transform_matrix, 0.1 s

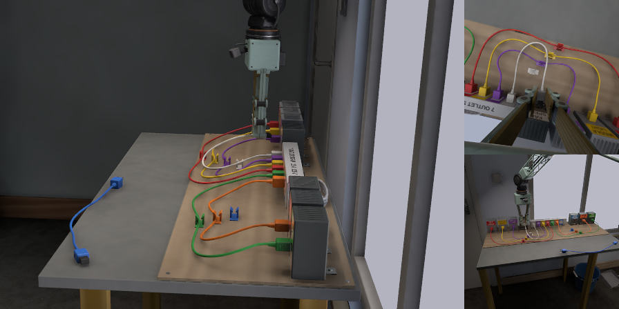R 812 636 908, 0 -1 -100, -11 99 -1, 21. Base. Camera 820 -1160 1330, -4 96 -27, 100 5 3
matrix: -0.994 -0.110 -0.003 0.812 -0.110 0.994 -0.008 0.636 0.003 -0.007 -1.000 0.908; gripper: 0.021
base: 0.000 0.000 0.000

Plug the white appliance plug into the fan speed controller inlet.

matrix: -1.000 -0.019 0.002 0.824 -0.019 1.000 -0.002 0.636 -0.002 -0.002 -1.000 0.883; gripper: 0.000
